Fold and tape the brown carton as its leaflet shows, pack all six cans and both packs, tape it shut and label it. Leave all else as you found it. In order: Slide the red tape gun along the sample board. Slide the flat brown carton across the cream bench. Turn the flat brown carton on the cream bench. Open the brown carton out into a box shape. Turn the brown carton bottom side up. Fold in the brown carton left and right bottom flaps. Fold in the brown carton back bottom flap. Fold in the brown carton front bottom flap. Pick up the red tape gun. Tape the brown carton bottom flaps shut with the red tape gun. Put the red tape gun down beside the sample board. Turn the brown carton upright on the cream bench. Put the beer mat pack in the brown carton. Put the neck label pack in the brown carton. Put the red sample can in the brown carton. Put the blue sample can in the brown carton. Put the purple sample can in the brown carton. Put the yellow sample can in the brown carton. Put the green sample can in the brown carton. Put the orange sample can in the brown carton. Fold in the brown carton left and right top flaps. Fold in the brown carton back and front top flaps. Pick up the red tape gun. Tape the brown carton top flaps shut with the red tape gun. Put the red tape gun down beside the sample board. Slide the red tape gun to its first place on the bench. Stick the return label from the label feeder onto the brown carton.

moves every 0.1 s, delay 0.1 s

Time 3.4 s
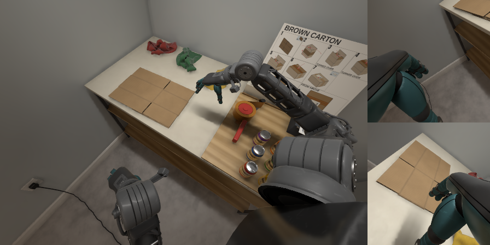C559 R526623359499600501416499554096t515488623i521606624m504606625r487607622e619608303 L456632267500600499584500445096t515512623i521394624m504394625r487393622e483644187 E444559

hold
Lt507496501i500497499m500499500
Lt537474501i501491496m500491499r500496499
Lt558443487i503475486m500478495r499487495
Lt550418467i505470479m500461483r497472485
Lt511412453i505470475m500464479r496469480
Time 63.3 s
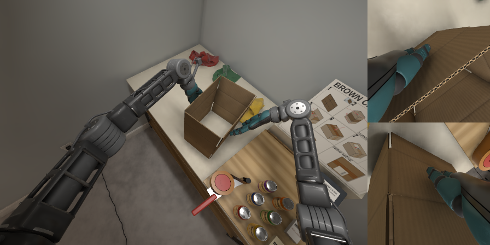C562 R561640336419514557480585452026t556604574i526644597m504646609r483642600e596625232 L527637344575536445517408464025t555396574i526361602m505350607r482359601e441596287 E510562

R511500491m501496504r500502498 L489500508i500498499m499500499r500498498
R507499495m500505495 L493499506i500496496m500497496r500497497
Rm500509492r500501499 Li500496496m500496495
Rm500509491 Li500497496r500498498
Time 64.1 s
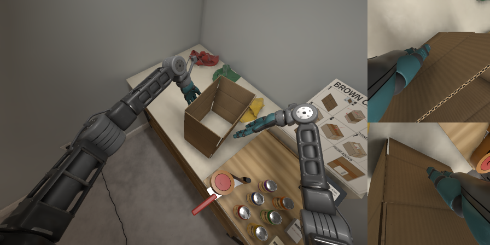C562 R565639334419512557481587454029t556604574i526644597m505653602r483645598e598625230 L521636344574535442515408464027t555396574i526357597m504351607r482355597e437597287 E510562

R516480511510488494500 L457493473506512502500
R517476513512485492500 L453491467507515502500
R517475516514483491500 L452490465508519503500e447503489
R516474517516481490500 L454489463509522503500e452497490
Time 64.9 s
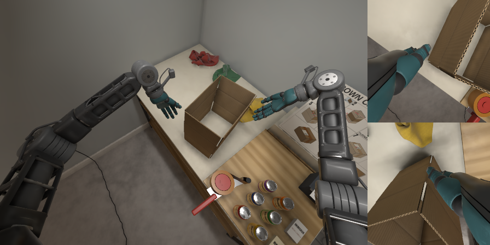C562 R575619345403521513521598499029t556604574i526644597m505653602r483645598e600603249 L485629313530559425495422437027t555396574i526357597m504351607r482355597e400599279 E510562

R497478517519477488500 L484490467511526504500
R491480516520477488500 L493490468511526504500
R485482514520477488500 L502490469511525504500
R478485512519477487500 L510489471511525504500
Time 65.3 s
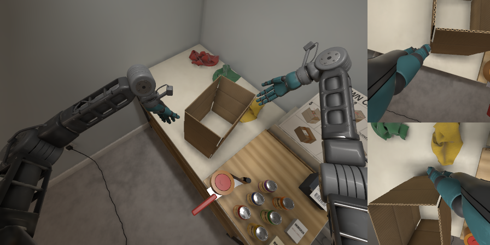C562 R572612350407535492531590530029t556604574i526644597m505653602r483645598e596592258 L481626302503570429477431431027t555396574i526357597m504351607r482355597e396596277 E510562

R472488510519477487500 L519489472511525504500e517490513
R467494507519477488500 L527488473511525504500e523482518
R464501503519477489500 L535487474511524504500e531475522
R466509499517479490500 L539487477510522504500e538472523
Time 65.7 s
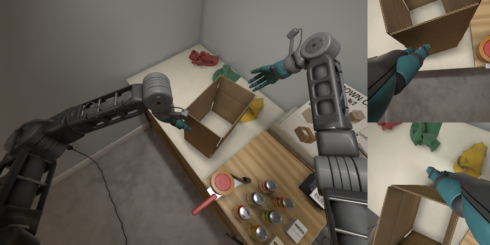C562 R558611352422557474529569566029t556604574i526644597m505653602r483645598e592591260 L492621291473581448455441433027t555396574i527357597m504351607r482355597e404590284 E510562

R472515496514483491500 L539489482508518503500e540478519
R481514495510489494500 L530492488505512502500e532490511
L516496494e517496505
R498502499501499500500 Le504500501
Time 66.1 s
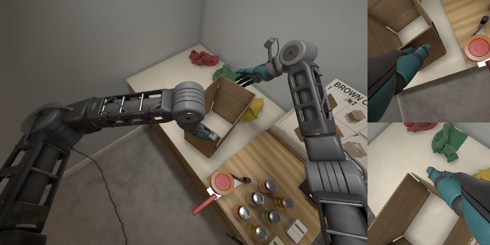C562 R552615351430566471524559577029t556604574i526644597m505653602r483645598e591596259 L502618287464583457447444436027t555396574i527357597m504351607r482355597e417584290 E510562

hold
hold
R495500495 L505500506
R488500490 L510501513
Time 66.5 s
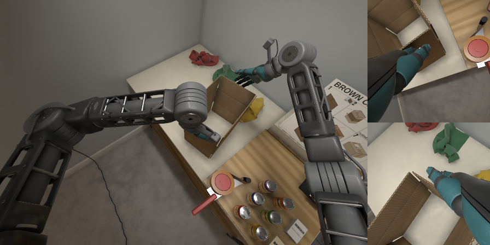C562 R551615350430566471523559577029t556604574i526644597m505653602r483645598e592596258 L502618288464583457447444436027t555396574i527357597m504351607r482355597e418584290 E510562

R483501484 L515502518
R481503480e508513489 L517504521
R481507478i501501499 L518507522501501500500i500500501r500499499
R481511478i501501499m500501500 L518511521
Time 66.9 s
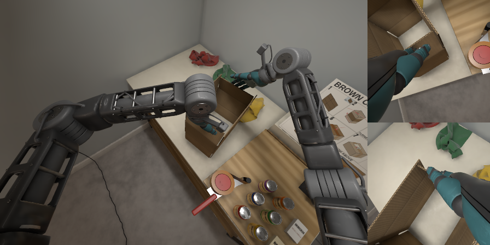C562 R544616342430566472524558578031t556604574i527645596m505655599r483648593e594601254 L510620297464583457447444437025t555396574i527357597m505355611r482355598e424583291 E510562

R482516480i500499500m499500501r499497504 L516517518502500499500i500499500m500493491
R484519482i500500499 L513521515503499497500m500491489r500499498
R488519486i500499500m499497503r498494507 L508525511507500494500m500489487
R491517490i500500501m499497503r498493508 L504527506511500491500m499489487r500500499
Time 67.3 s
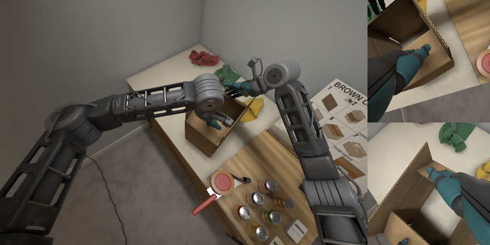C562 R539622337431567473524557578031t556604574i527644595m505656599r483649592e596607249 L514627302467586461445449434026t555396574i527357598m505353609r482354596e427586291 E510562

R494513493m499496504r498492509 L500529499515500487500i500500499m499491488r500501501
R496511495m499497504 L497529496517500485500m499493489
R497510497i500500499m499497504r498493508 L495529494518500484500i500500499m500494490
R497510497i500501498r497493508 L496528496518500484500i500501500m500494490
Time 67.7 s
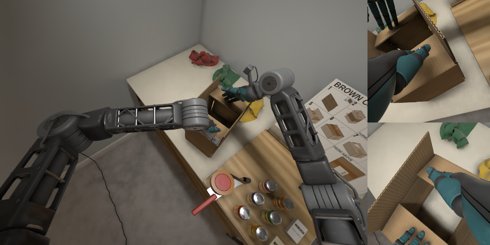C562 R538626335431567472524557578029t556604574i527644597m504653603r483646595e596609248 L515638303485597483438477425028t555396574i526359601m504345601r482355597e415593287 E510562

R497510497r497493508 L498525500516500486500i500501500m500495490e473516486
R497510497i500501498m500501499r497493507 L500521507513499488500i501496495m500495491e482513488
R498509499m501502498 L504515516509498491500e492510492
R499508499 L506511522507496494500i500495493m500504506e500508496
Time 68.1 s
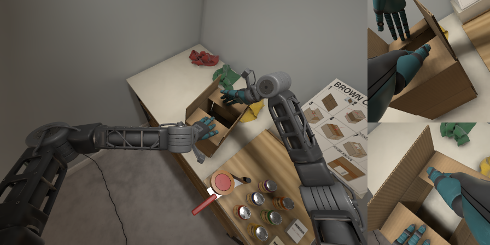C562 R537629334431566472524558578028t556604574i527641600m504652603r482642601e596611247 L516647307502600503437504422031t555396574i527359600m504340591r482355597e407599282 E510562

R499508499r498498502 L508507527506496496500i499496494m500507510
R500508499m500500499 L508506528505496496500i499497495
R499507499r498499501 L508505529505497496500i499498495m500503505
R500506499r498500500 L508504528505498496500i500498496m500501502
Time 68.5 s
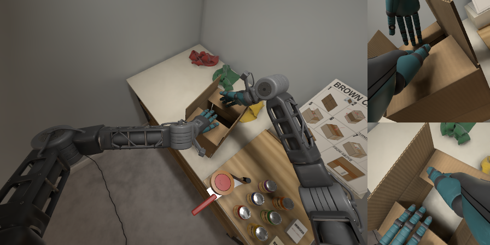C562 R537631334431566472524558578028t556604574i527641600m504653602r482641601e595612246 L519649318508599512442514420030t555396574i527356596m504346601r482355597e410601281 E510562

Rr498500499 L508502528505499496500i500501499
Rr498501499 L508502528504499497500e509499503
Rr498501499 L510502528504499497500i500501503e511499504
R500502500r498502498 L512502526504500497500t499500501i500500502e514500504
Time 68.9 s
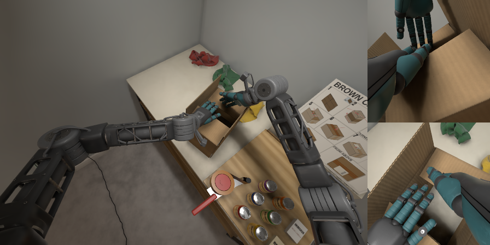C562 R537631334430566472524558578028t556604574i527641600m504653602r482642600e595612246 L524649332513597518444523420029t556396574i527356596m504347602r482355597e414602282 E510562

R500502500 L512502522503500498500
L511502517503500498500
Ri500502497r498502498 L507506511503500498500i500499499
Ri500501499r498502497 L504511505504500497500t501501500i500497496
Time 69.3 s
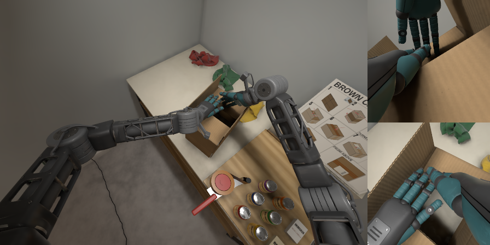C562 R537631335430566472524558578030t556604574i527645595m504653602r482643600e595612246 L527651338516596523444528422029t555396575i527358599m504347602r482355597e418603283 E510562

Ri501500500r498503497 L501516502505500497500i500496495
Ri500499501r498503496 L501520501505500497500t501500500i500499498
Rr498503496 L501522500505499496500t500500501i500499498
Ri500498502 L501522500505499496500t499500500i500499498
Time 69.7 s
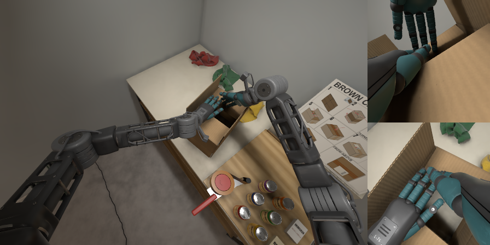C562 R537631334430566472524559577029t556604574i526644597m504653602r482645598e595612246 L528656339521593529446536424029t556396575i527358599m504347602r482355597e418609280 E510562

Ri501501498 L500519500505500496500t499500500i500497496
Ri501502498r498501499 L500515501505500497500t500500499i500497496e500510493
Ri500503496 L499509500t498499500e500505496
Ri500502497 L499505499t499499500i500498497
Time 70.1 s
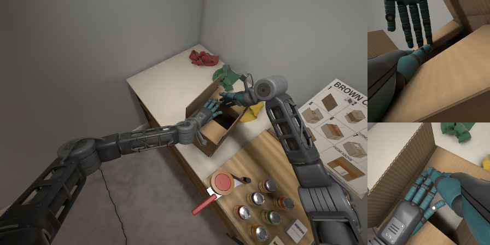C562 R537632334430566471524559578030t556604574i527644596m504653602r482645597e595612246 L529661340524591534448542426029t555396574i526358599m504347602r482355597e418613277 E510562

Lt498499500i500499498
Ri500499501 Lt501500500i501498497
R501499500
R501487500r499501499 L500506499i501498497
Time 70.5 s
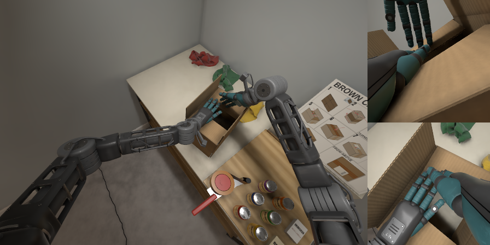C562 R537632334430566471524559577029t556604574i527644596m504653602r482645597e595612246 L528662340523591534447541426028t556396574i527358599m504347602r482355597e418612277 E510562

R501474499500500500500 L500508499t502501499i500499498
R503462496501498499500r501500501 L499510499i500498498
R508459491503494497500r501499501 L499511499t500500499
R516464482507487495500 L499512499i500498497
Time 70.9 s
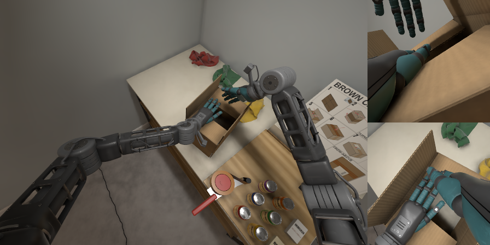C562 R538619333432567470522557579029t556604574i527644597m504653602r482646597e597607248 L529662340523591534447541426030t557397574i526357598m504346601r482355597e419612277 E510562

R523474472510481492500 L500512499t502501500i500499497
R529483463512476490500
R532488459514474489500 Lt502501501i501499497
R532495457514472488500 Lt502501501i501499497m501502502
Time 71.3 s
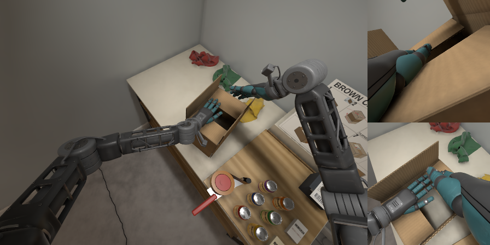C562 R551610317456583466499538593029t556604574i527644597m504653602r482645597e608605241 L529662340523592533447540425031t559397574i526357598m504346601r482355597e419612277 E510562

R531501456514472488500 Lt501500501i501499496
R529508456514472488500 Lt498499500i501498496m501502503
R527513457514472488500 Lt496498500i501497495
R524518463514472488500 Lt494498500i500500501m501503504
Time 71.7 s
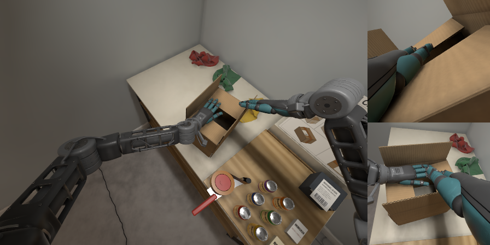C562 R563614302481594471471523593029t556604574i527644597m504653602r482645597e621603224 L528662340522592533447540425032t558397574i527355594m504345600r482355597e419612278 E510562

R520520472514473489500 Lt496499500m501502502
R513522486513475490500
R504522497511479491500 Lt499500500m501502502
R495518507507486493500 Lm501504504
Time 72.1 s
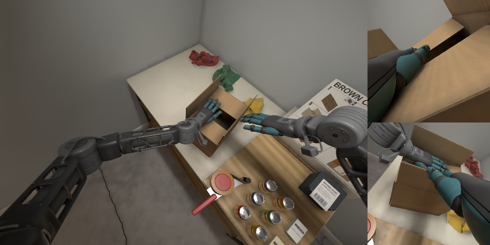C562 R569623296505599489441512580029t556604574i527644597m504653602r482645597e626602211 L529662340522592533447540425030t553396574i527356596m504345600r482355597e419612278 E510562

R488513512504492496500
R484511514m500499501
R483514513 Lt501500500m501504504
R484518512 Lm501504505
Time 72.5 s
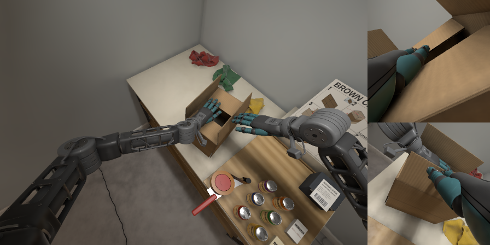C562 R563628302507599492438511578028t556604574i527644597m503651604r482645597e623606216 L528662340523592533447540425029t554396574i527356596m504346601r482355597e419612277 E510562

R484522511m502501500
R485524510m502501500 L501509498502500498500t499499500
R487524509m502501500 L500505498t499499500
R490520506m502500500 L499496498501500498500t500499500
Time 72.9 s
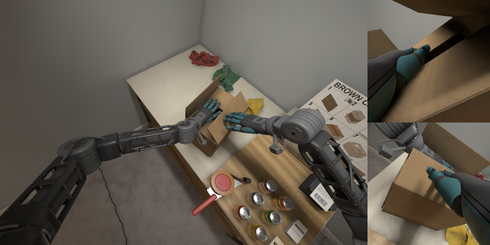C562 R558636306507599492438510578030t556604574i527644597m504655601r482645597e618610220 L528662340523591533447541426029t554395574i527356596m504347602r482355597e418612277 E510562

R493515504m502499501 L498487497500501499500
R496511501m502499501 L494478494498501501500t498499500
R498509500m502498503 L490475490497501503500t501500500
R499508499m502498503 L488473487495500504500t495498500e486479509
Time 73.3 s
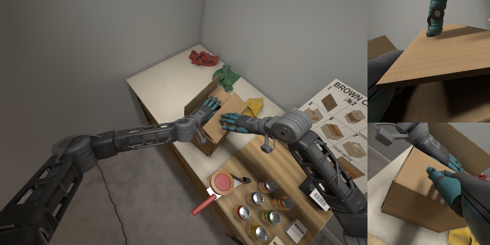C562 R556639307506600493438509578032t556604574i527644597m505658596r482645597e617612220 L525653337521593530445537425027t554395574i527356597m505350605r482355597e415608279 E510562

R499509499m502497504 L487472485494500505500t497499500m500499498
R499512499m500495507 L490467485493500505500t502501500m499497497
R500517498m498492511 L491462485491501506500t507502499m499497497
R500523497m497490514 L494454487490501507500
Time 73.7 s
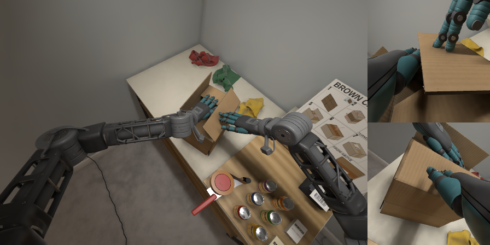C562 R556639308504600497437504577035t556604574i527644597m510665584r482645597e617612218 L520644333514597520444524421028t546395577i527356597m504347603r482355597e410600283 E510562

R500527497m496487520 L495448488490502507500t512502497m500500499
R499527497m496485524 L498451489491502506500t515502494e505468513
R499515501m499492510 L495465493492501507500t508501496
Rm499499501 L497480498495501504500t500500499
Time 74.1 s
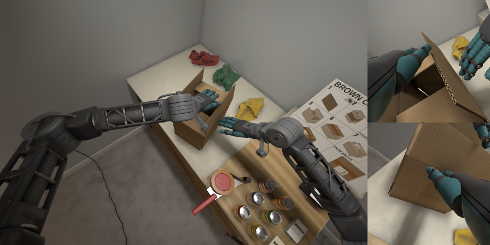C562 R556648307506599492438510577028t556604574i527644597m504651605r482645597e616614218 L517625328504600506441507419030t559397573i527356597m504347602r482355597e411588287 E510562

Rm500501498 Lt495498501
R500500499 L500500499499500501500
Lt498499501
Rm500501499 L501500500500500500500
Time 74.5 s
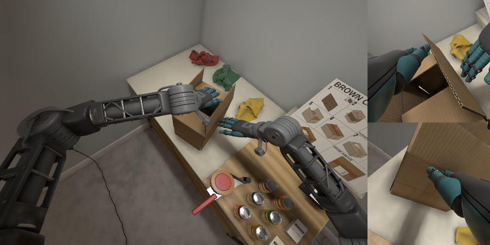C562 R556648307507599491438512577029t556604574i527644597m504653602r482645597e615614219 L517625328503600504441505419029t555396574i527356597m504347602r482355597e412586288 E510562

R501499500 L499501502
R502495499500498500500 L494502509502498499500t501500500
R505488500500496500500 L489504519503496498500
R506481501500495500500 L486508526504494497500
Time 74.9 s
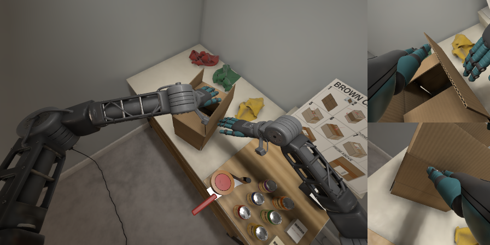C562 R557645307508599491436512576029t556604574i527644597m504653602r482645597e616613220 L515625331504600507443508418029t556396574i527356597m504347602r482355597e410587287 E510562

R506477501500494500500 L486512529505494496500t501501500
R504474500500495500500 L490518527506496496500t499500500
R502471501500497500500 L495524522506497496500
R500471502 L500530515506499497500
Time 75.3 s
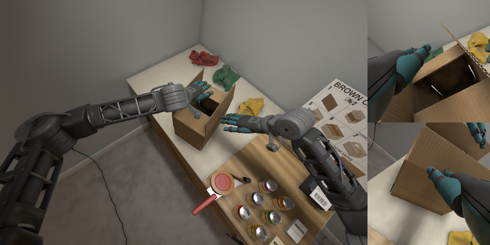C562 R559635307508599492431512571029t556604574i527644597m504653602r482645597e618610222 L511632342509599514449517415029t556396574i527356597m504347602r482355597e408591285 E510562

R498473502 L503532511505500497500e502515495
R495479503 L504532507505500497500e503514495
R494485504 L503530505504500498500
R494491504 L502526503503500498500
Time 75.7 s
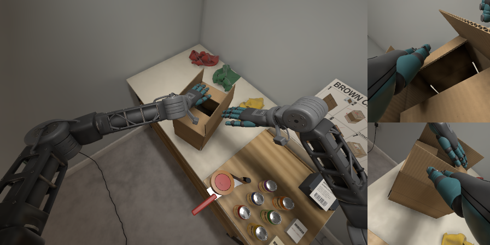C562 R557626308508599492431512571029t556604574i527644597m504653602r482645597e617608227 L513645346512597521450524417029t555396574i527356597m504347602r482355597e409598283 E510562

R496494503 L501520502502500498500
R497497502 L500516502503500498500
L501513501504500498500
L501515501504500497500m500501502
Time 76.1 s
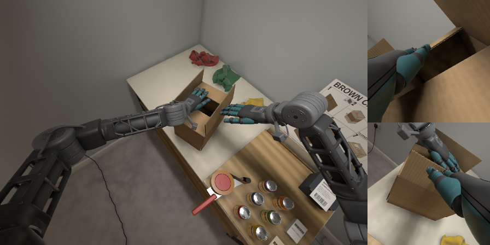C562 R556625309508599492431512571029t556604574i527644597m504653602r482645597e616607228 L513652347515595526451530418030t555396574i527356596m504346601r482354596e410602281 E510562

L501519500505500497500m500501502r500501501
L501520501505500497500
L501520501505500497500r500501502
L501520501505500497500t499500500e502514492
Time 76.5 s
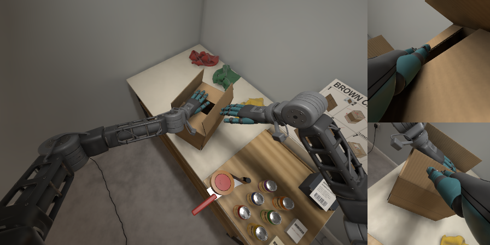C562 R556625309508599492431512571029t556604574i527644597m504653602r482645597e616607228 L514659348520592533453539421030t555396574i527356596m504346601r482355597e410608277 E510562

L500520500504500497500
L500516500t499500501r500501501
L499513500501500500500
L499513500t500500501m500503503r501500500
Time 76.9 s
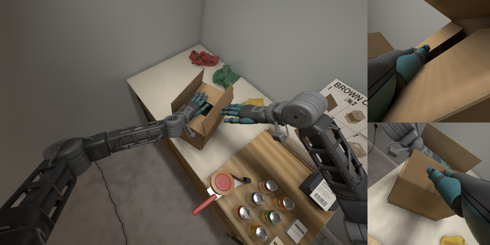C562 R556625309508599492431512571029t556604574i527644597m504653602r482645597e616607228 L514662349521591536453542422030t554396575i527356596m504345600r482355598e411611276 E510562

Lr500500499
Lt501500500m500503504r500501500
Lt501500500m500504505
hold
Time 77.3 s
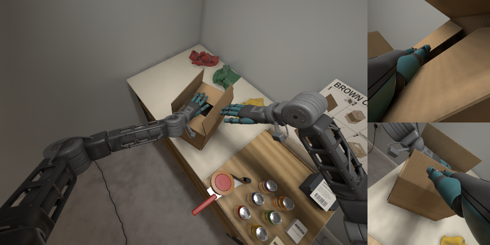C562 R556625309508599492431512571029t556604574i527644597m504653602r482645597e616607228 L514662349520592535452540422030t556396575i527356596m504345600r482356597e411610276 E510562

Lt502500499
R501499499 Lm501504505r500499500
Lt502501500
Lt499500500
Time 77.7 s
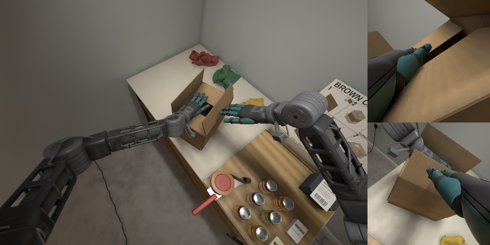C562 R556624309508599492431512571029t556604574i527644597m504653602r482645597e616607228 L514662349520592535452540422031t557397574i527356596m504345601r482355597e411610276 E510562

R501500499 Lt500500501m501505505
Lt499500500
hold
R498501501 Lt498499500
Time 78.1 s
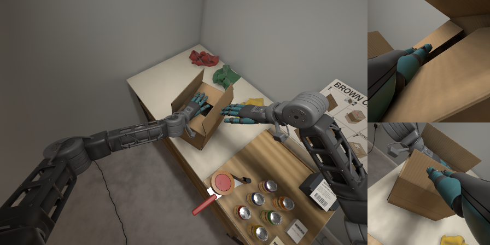C562 R556624309508599492431512571029t556604574i527644597m504653602r482645597e616607228 L514662349520592535452540422031t558397574i527356596m504346601r482355597e411610276 E510562

R493502504 Lt494498500
R489503507 Lt498499500m501505505
R487505508 Lt501500500
R487508508
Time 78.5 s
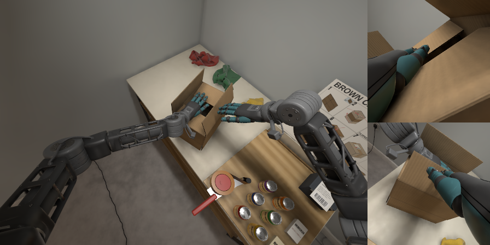C562 R552626312508599492431512571029t556604574i527644597m504653602r482645597e613608231 L514662349520592535453540422029t556396574i527356596m505346601r482355597e411611276 E510562

R487512508 Lm500505506
R489514507 Lt499500500m500506506
R491516505 Lt498500500m500505506
R493517504 Lt500501500
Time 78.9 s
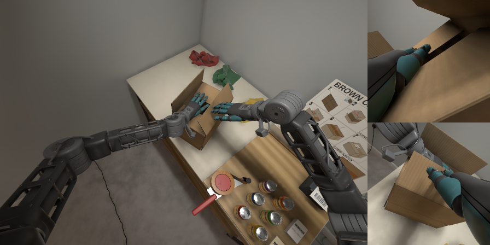C562 R548631315508599492431511571030t556604574i527644597m504654601r482645597e610611234 L514662349520591535453540422029t555396574i527356596m504347602r482355597e411611276 E510562

R494517504
R495517503m500498503 Lt501500500
R496515501 Lt501500500
R497511500m500496505
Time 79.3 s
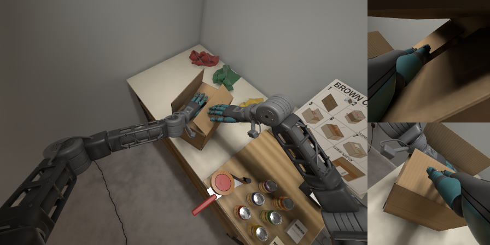C562 R545637317507599493431510572031t556604574i527644597m504657598r482645597e608613233 L514662349520592535452540422029t556396574i527356596m504347603r482355597e411611276 E510562

R499507500m500495506
Lm501504504
Rm500494506
Rm500494507
R501504498 L499507499
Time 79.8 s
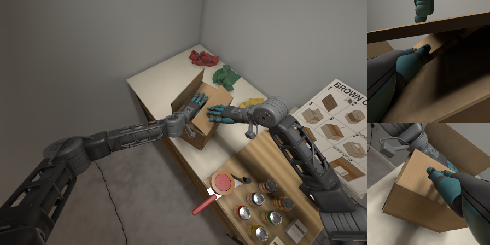C562 R545637317507600494431509572031t556604574i527644597m504656599r482645597e608613233 L514662349520592535452540422029t556396574i527356596m504347602r482355597e411610276 E510562

R501505498m500494507 L497500499501499498500
R501507498m500493508 L494491497
R500508498 L491482495499500500500t501500500m500503504
R500509498m500492509 L488478491497500502500
